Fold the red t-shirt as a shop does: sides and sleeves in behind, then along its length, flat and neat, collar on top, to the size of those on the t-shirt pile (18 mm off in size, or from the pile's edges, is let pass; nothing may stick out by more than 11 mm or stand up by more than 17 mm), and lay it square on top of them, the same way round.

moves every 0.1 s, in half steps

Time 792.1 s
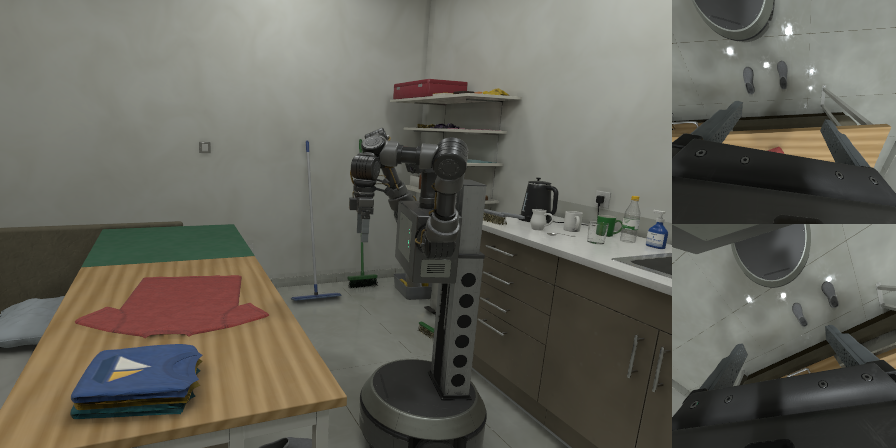C512 R530590699500600500506500400110e547516765 L523586594500600500506500400110e587522592

hold
R486494505500502503500 L488496501500500503500
R464484512500502507500 L471492504499498508500
R440474516501504512500 L450488507498498511500
R425468520502506516500 L437486509499496516500
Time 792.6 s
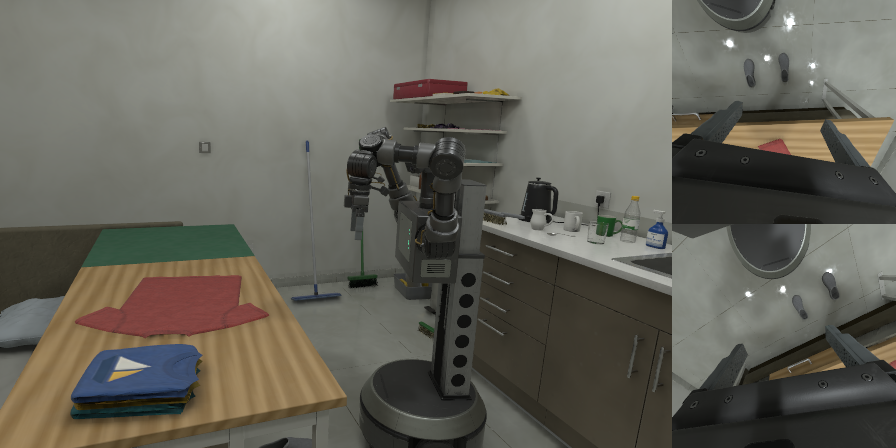C512 R522586701495600500504501400110e549515765 L516585595494600499507500400110e584522593

R413464524501508519500 L427482509499496518500e466508498
R404458528500508520500 L420480509498496521500e461510494
R400454529499508523500 L414478508498496521500e456510497
R394454531500508524500e532492472 L411478510496496522500e454512499
R394454531500510524500e540492463 L411478510496496522500e453514500
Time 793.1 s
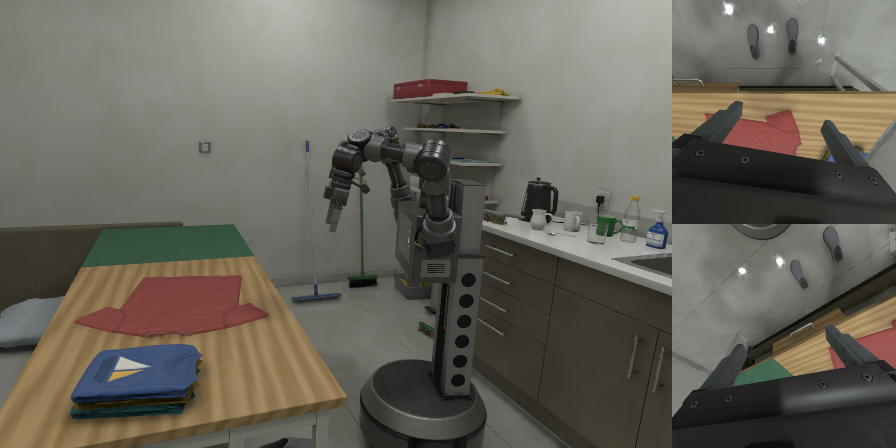C512 R497576708477597502497501400110e556513761 L495579597477597497511499401110e574524593

R395452529502510523500e534496458 L413478509498496524500e453516500
R401454527501508522500e517500463 L417478508498496521500e454516499
R409460524500506520500e504506468 L424480508499496518500e454518499
R418464523499506518500e496508474 L434482508497498517500e457520499
R433472519501506514500e491510477 L446486507498498514500e466518498
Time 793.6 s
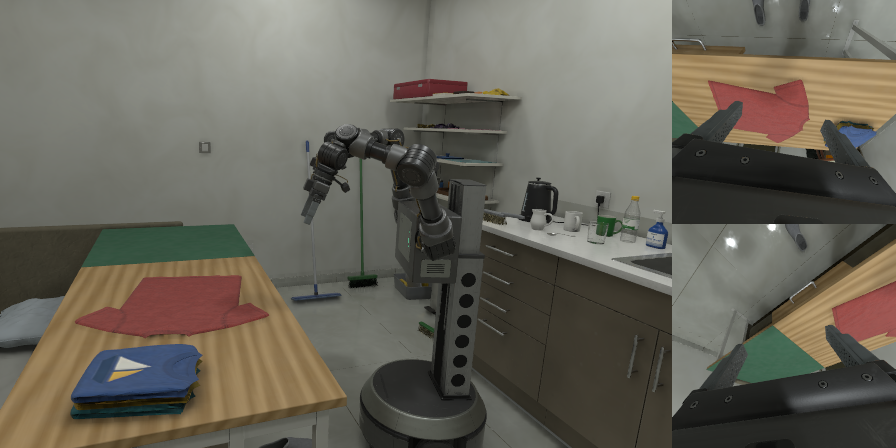C512 R474565715461592504490500400110e559514752 L476574600462592494514500401110e562528594

R457480512501504512500 L464490504500498510500e476512498
R481490504 Le489506498
L497498500500500503500
R501498502
hold
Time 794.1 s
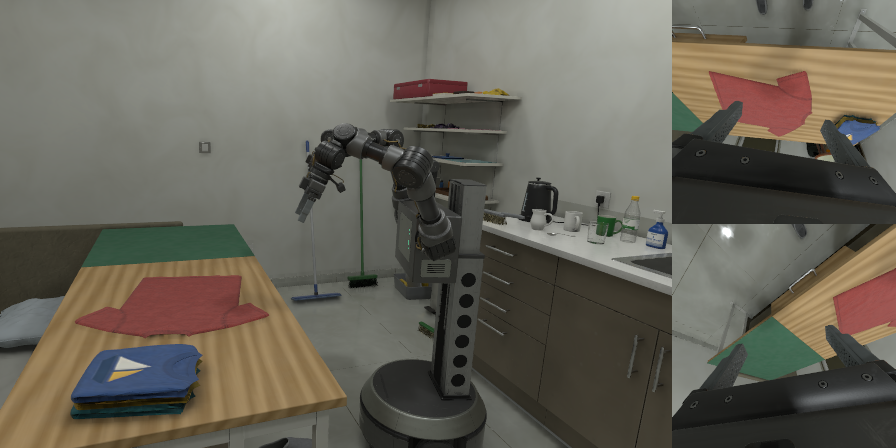C512 R470563716458591505489500401110e558515750 L472573600458591494515500401110e559530593

hold
R500492500e500492500 L500492500e500492500
R500478500e500478500 L503478500e500478500
R501462502e500464500 L503460500e498462501
R503450500e502456499 L501448502e499454506
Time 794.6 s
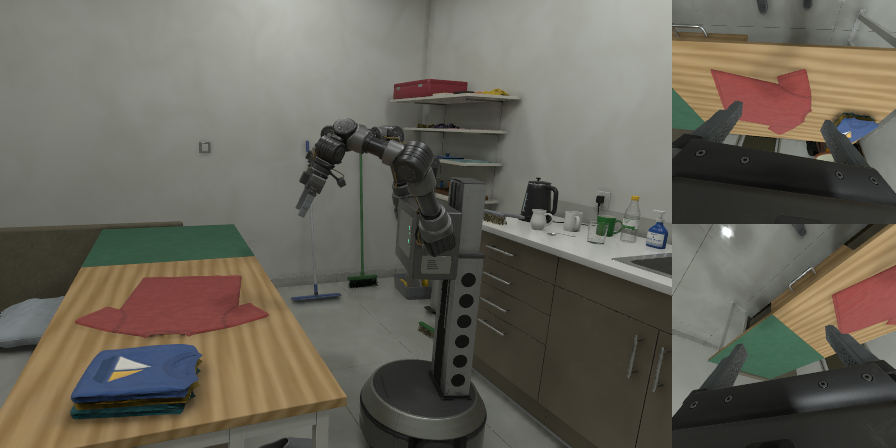C512 R470558716458591505489500401110e558511750 L472568600458591494515500401110e559526593

R502446499e502454496 L500446500e498450507
R500450500e500456497 L500450500e499452506
R500454500e500456500 L500454500e500456503
R500458500e500456500 L500456500e500456500
R500456500e500456500 L500456500e500456500
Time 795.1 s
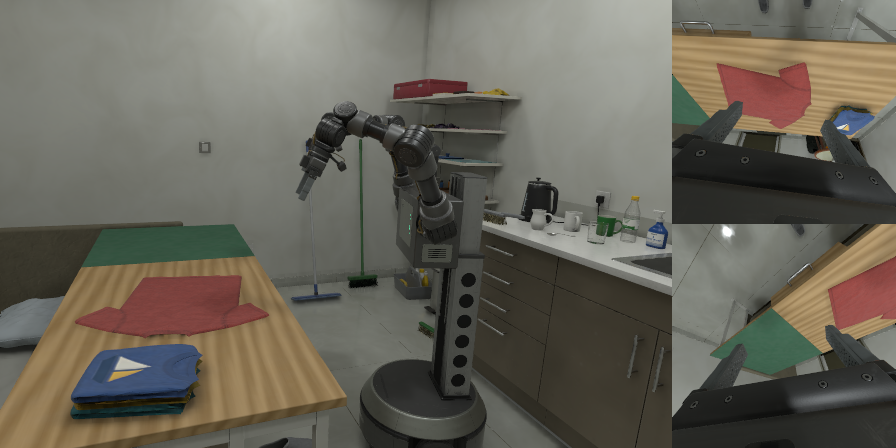C512 R470545716458591505489500401110e558500749 L472555600458591494515500401110e559514595

R500458500e500456500 L500458500e499458498
R500458500e498456501 L500458500e499458498
R501456502e500456500 L500458500e500456500
R500458500e500456500 L501458502e500456500
R500466500e500456503 L501466502e500460493
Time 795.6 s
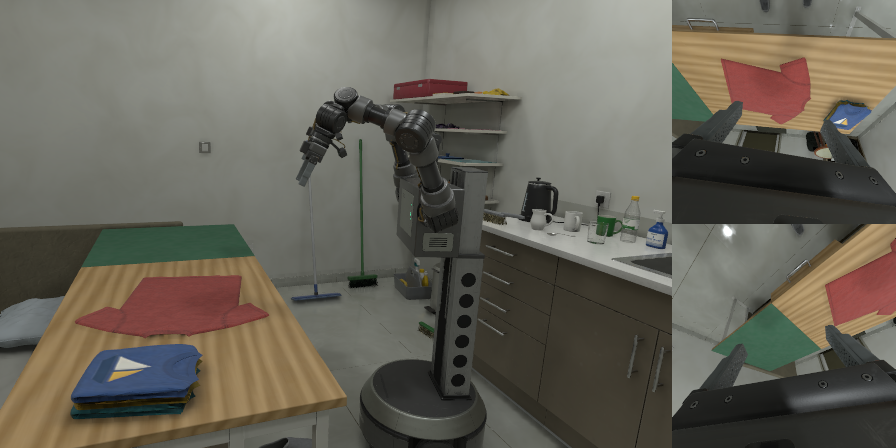C512 R470535716458591505489500401110e558488749 L472545600458591494515500401110e559503594

R500480500e496466505 L500478500e499472491
hold
L500500500
hold
hold
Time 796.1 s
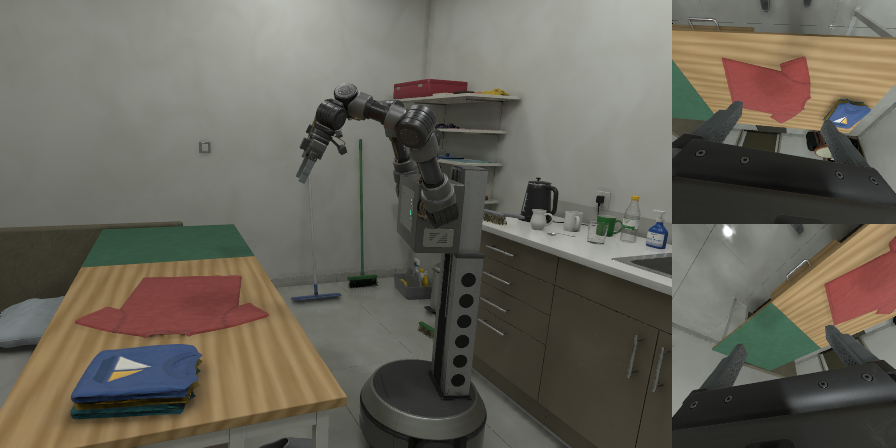C512 R470533716458591505489500401110e558484750 L472543600458591494515500401110e559500593

hold
R501498502
R498500501497502500500
R498502501497506500500
R496504501494510499500
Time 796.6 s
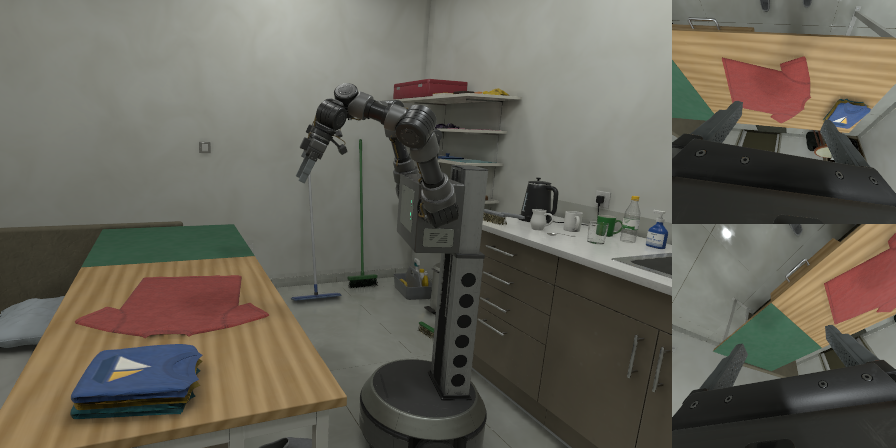C512 R470533716458591505486499401110e558484750 L472543600458591494515500401110e559499593

R496506501493514500500
R494508499490520500500
R493512500487524499500
R490512500484528499500e489502508
R488514501482532499500e487502509
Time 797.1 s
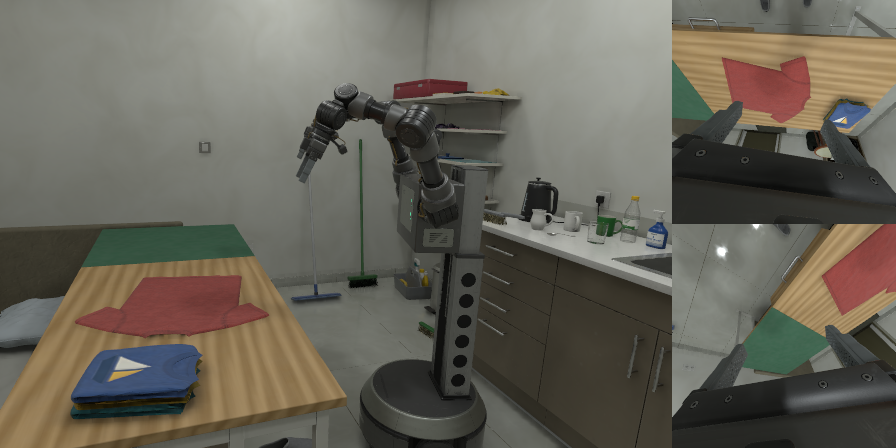C512 R468536716459591503470490405110e555485751 L472543600458591494515500401110e559499593

R488516501479538498500e483504510
R487520499476540498500e479506513
R486520501476544498500
R486522501475548496500
R486524501473554497500
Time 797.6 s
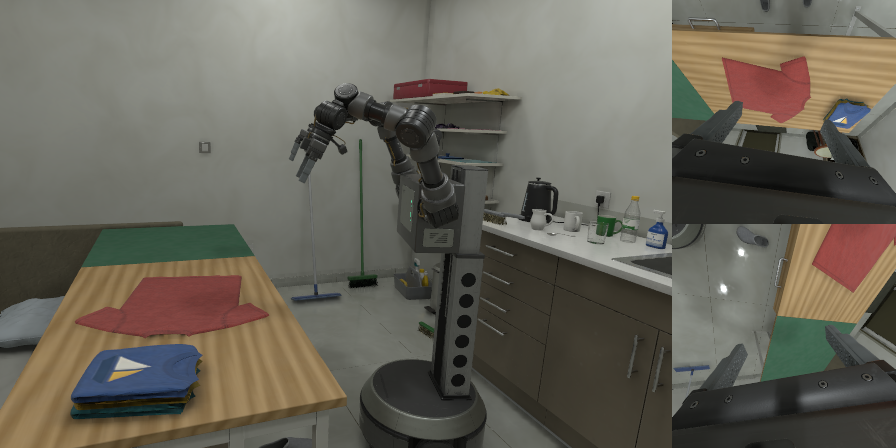C512 R464541716462593499434472430110e549487754 L472543600458591494515500401110e559500593

R484526502472558496500e473510514
R482528503471560494500e473510514
R482528503470564492500e470512517
R482530503468568494500e467514519
R481532504467570492500e468516521
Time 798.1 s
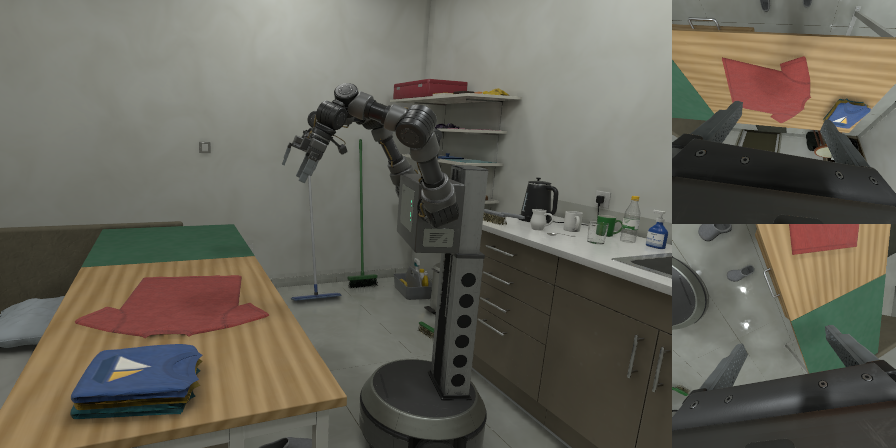C512 R460549716465594495408465485110e541490758 L472543600458591494515500401110e559499593

R482534506469572491500e466518522
R482536506467576489500e465518520
R482536506467578489500e464518522
R483538507466580488500e465520523
R481538509468582486500e465524523
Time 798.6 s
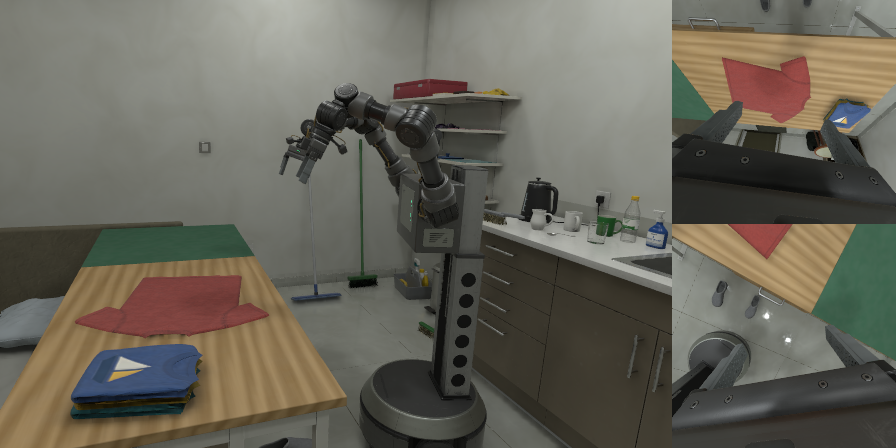C512 R455558718469595489419480556110e532494764 L472543600458591494515500401110e559499593

R481538509469582485500e465524520
R483538510469584485500e465524520
R484540512469586485500e468526524
R485540511471584484500e468528524
R484540512473584483500e466528522
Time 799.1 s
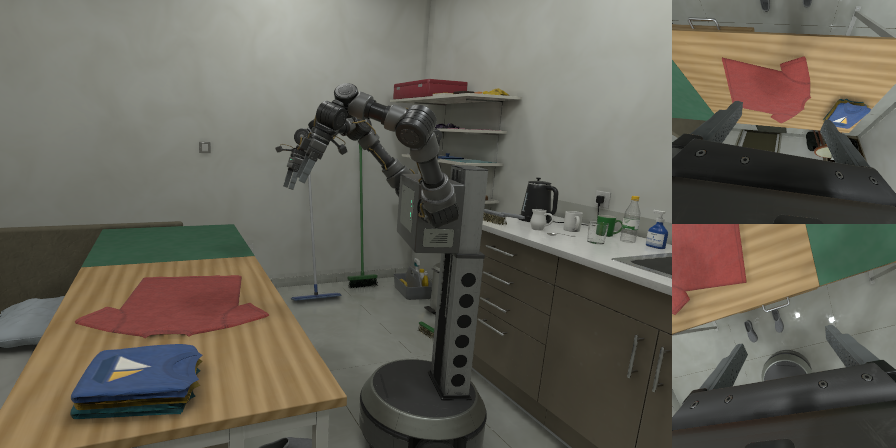C512 R451568720473595485478509597110e524501769 L472543600458591494515500401110e559500593

R484540512473586483500e468528521
R486542515474586482500e469530522
R488540514474584482500e472530523
R488538514476582480500e474530522
R489538515476582480500e475530520
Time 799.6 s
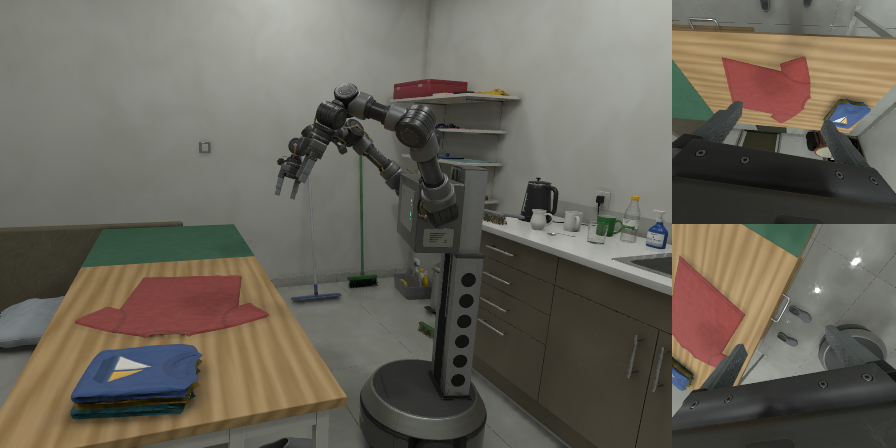C512 R447578724477596482551527581110e516508775 L472543600458591494515500401110e559499593

R490540517479580481500e476530522
R490538517480578483500e476530522
R492536516483574483500e479528518
R493536515483570483500e480528517
R493534515485568483500e483526517
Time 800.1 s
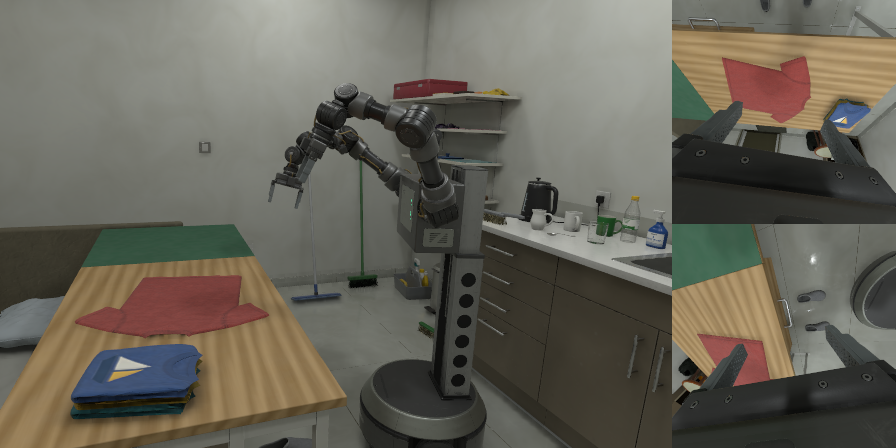C512 R445588728480596481593525527110e510516780 L472543600458591494515500401110e559499593

R493532515485564483500e485526516
R495530514487562485500e485524516
R496528515488556487500e486524515
R498528514489552485500e488522514
R497526512491548487500e489522513
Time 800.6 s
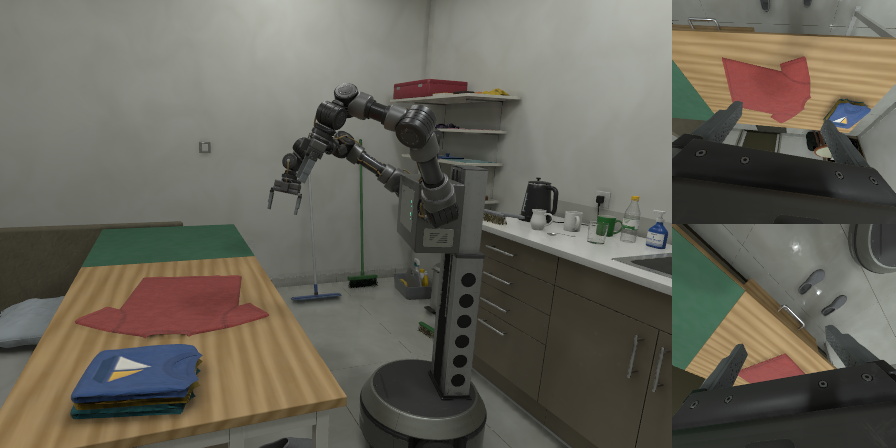C512 R444595731483596480596512476110e507522784 L472543600458591494515500401110e559500593

R497522512492544489500e491518511
R498520511493540490500e493516510 L500500500
R500516510494534492500e494514509
R500514507494530492500e493512508
R498512507495524494500e495510506
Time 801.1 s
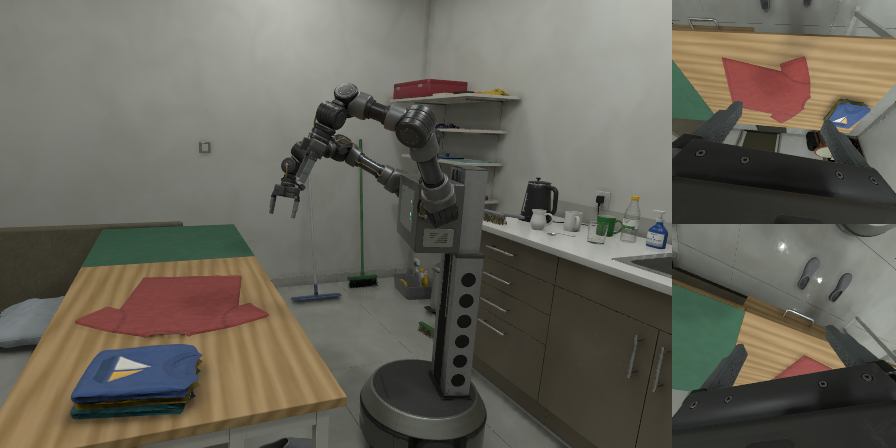C512 R443600734484597479584503446110e505526786 L472543600458591494515500401110e559499593

R499510506496518495500
R501508504498512497500
R501504502499508498500
hold
R500500500
hold
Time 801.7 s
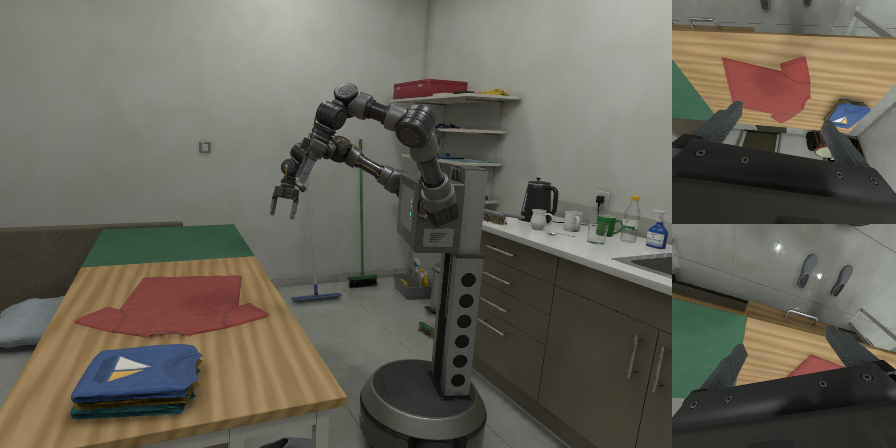C512 R443601734484597480579500439110e504528787 L472543600458591494515500401110e559499593

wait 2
L502498499
L504496495
L508492487501500502500
L512488479504500505500
L519484471503502508500
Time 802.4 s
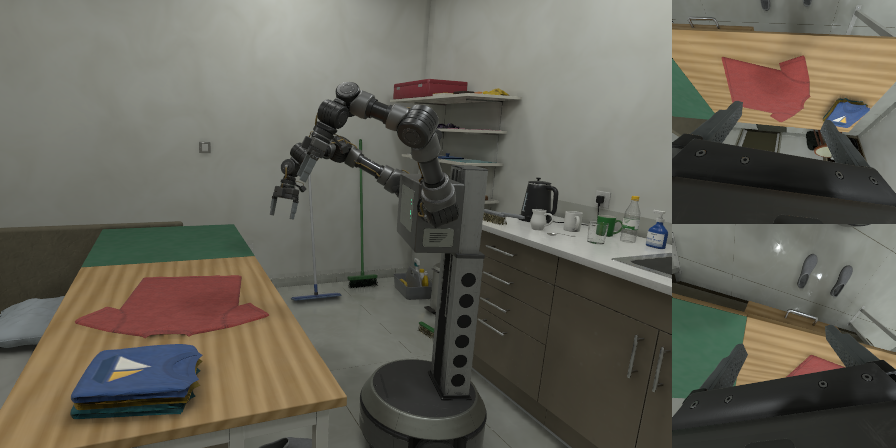C512 R443602735484597479579500439110e504528787 L473542598457590495515501401110e561500591

L525480462503502508500
L530478456504502509500e546504471
L535476452505502511500e555506467
L540478449507504512500e562512460
L542480445508506514500e564518456
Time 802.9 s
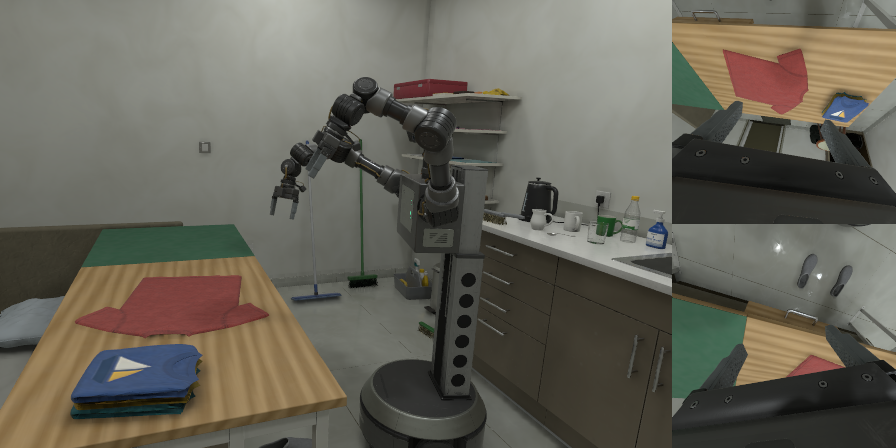C512 R443601735484597479579500439110e504528787 L481536586449586499512507401110e573502583

L546484441509508516500e568526451
L548488440510508517500e571536448
L550492443510510517500e573544447
L551498448511512519500e572554445
L549504452511514522500e570566444
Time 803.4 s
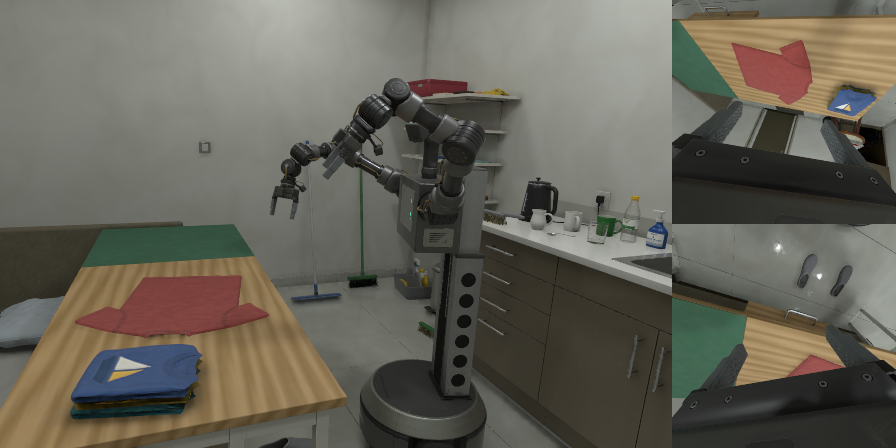C512 R443601734484597479579500439110e504528787 L493534572437577512502517401110e591511570

L544512458513518525500e564578446
L536516468513522528500e557588446
L527522480513524528500e545594450
L520524493511526529500e532602452
L510536503513528528500e515610457
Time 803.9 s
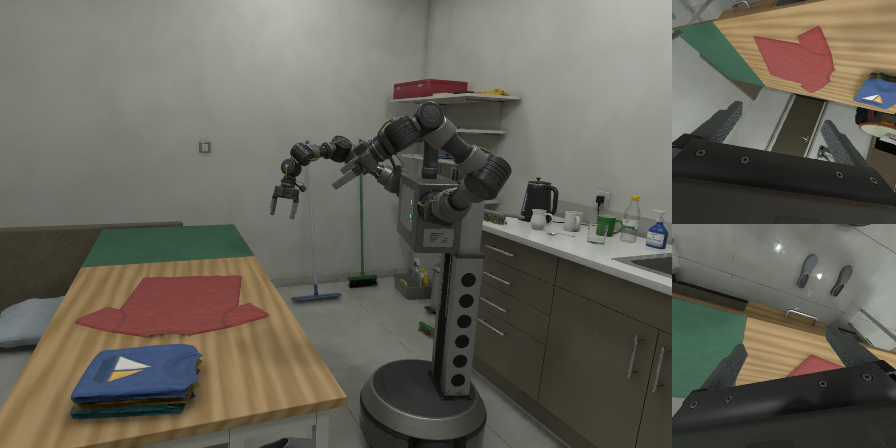C512 R443601734484597480579500439110e504528787 L502538565425558532478525406110e605534556

L498564507514526522500e499614461
L481598511514524512500e484616467
L467616529514524505500e464612474
L454620556512530503500e443608480
L444610586510536503500e427600491
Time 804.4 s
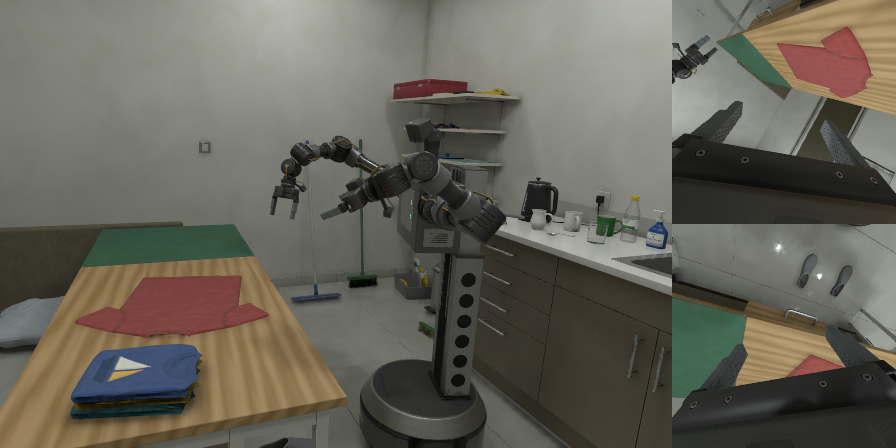C512 R443601734484597480579500439110e504528787 L497561571429544556454532417110e598563548

L441594612506540505500e412586498
L440578638502544506500e398570510
L444566654499548508500e389554517
L452550669493550510500e384536528
L463540680489554513500e377518535
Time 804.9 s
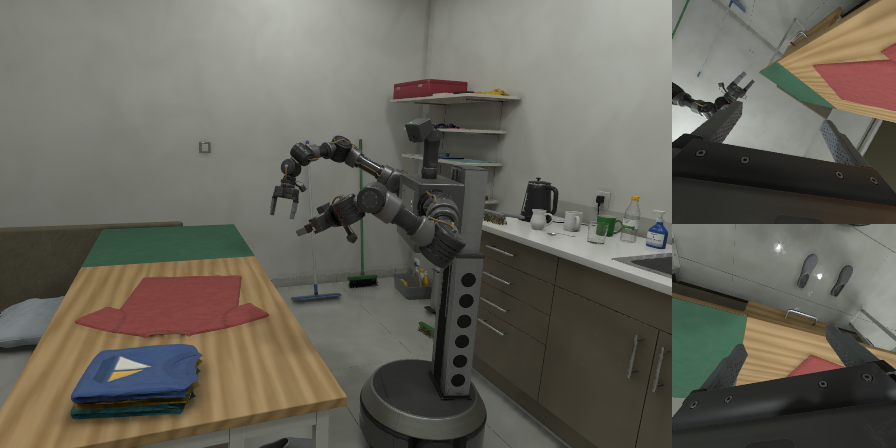C512 R443601734484597480579500439110e504528787 L482581606454539580424529442110e572580551

L475528684483554515500e373498543
L490520680479554515500e376478551
L503516671476554518500e381462557
L517518659473552517500e393450563
L527520646469552518500e400434570
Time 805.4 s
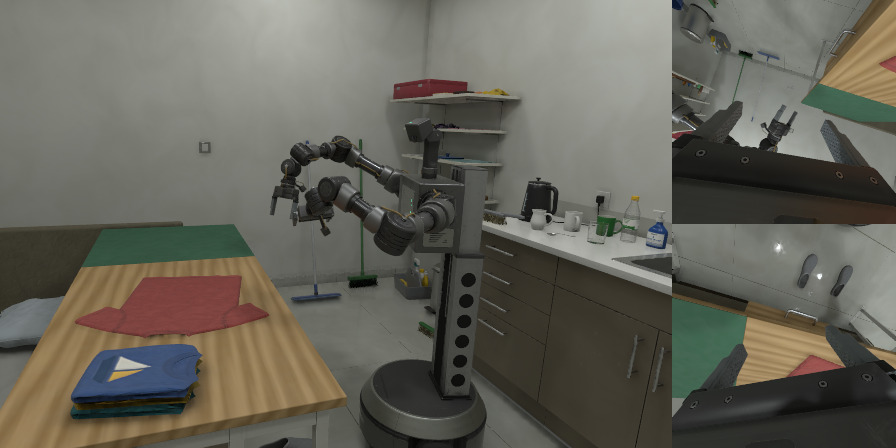C512 R443601735484597480579500439110e504528787 L480587650488551585402509481110e542574565

L533522627467550519500e414422572
L537524605464546519500e429414572
L538528586463544520500e439410576
L536530563461540518500e454406576
L533532545461536518500e465408575
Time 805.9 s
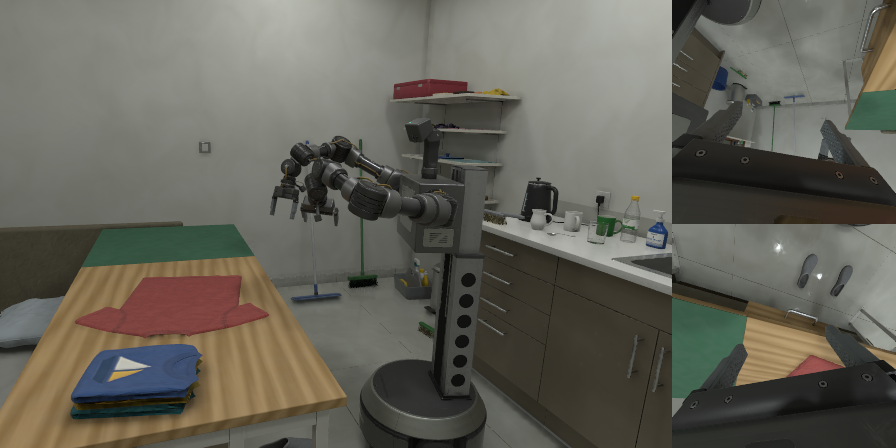C512 R443602735484597480579500439110e504528787 L489593676509576565403493522110e524552584

L527530527460532517500e477406574
L522528514460528517500e486410572
L516524498462526515500e495414571
L512520489463522514500e501422566
L506514481465518513500e508428561
